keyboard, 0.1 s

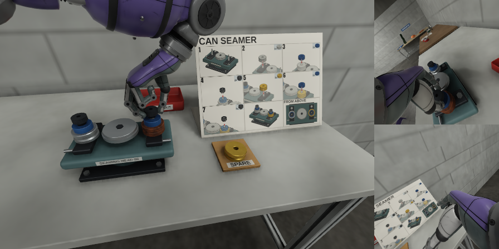R 394 114 187, -64 56 53, 66 4 75, 96, tips 15 -12 123, 21 106 124, 4 106 125, -13 107 122. L -84 204 340, 0 100 0, 97 0 23, 25, tips 16 -27 124, 24 -67 126, 6 -67 126, -10 -43 56. Base. Camera 342, 0 59 81, 100 0 0

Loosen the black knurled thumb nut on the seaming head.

L> e12 thumb 0 1 0
